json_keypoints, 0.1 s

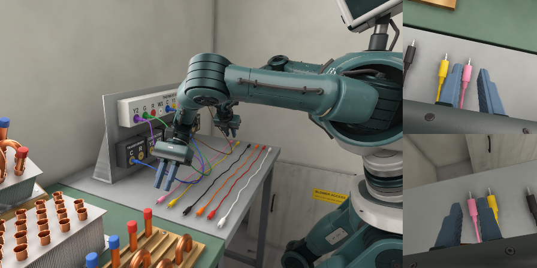R 505 -277 898, 0 -60 -80, -100 -1 1, 22. L 502 280 897, 0 60 -80, 100 -1 0, 22. Base. Camera 118 815 1253, 42 -86 -30, -89 -45 2
{"right": {"points": [504.8, -204.7, 993.5, 525.7, -276.7, 897.5, 483.6, -277.0, 897.8]}, "left": {"points": [502.1, 207.1, 992.9, 523.4, 279.4, 897.2, 481.4, 279.9, 897.4]}, "base": [0.0, 0.0, 0.000]}

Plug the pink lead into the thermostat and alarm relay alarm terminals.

{"right": {"points": [505.0, -203.8, 992.0, 525.9, -276.6, 896.6, 483.7, -276.9, 896.9]}, "left": {"points": [502.4, 206.1, 991.1, 523.5, 279.3, 896.0, 481.4, 279.8, 896.4]}, "base": [0.1, 0.0, 0.000]}
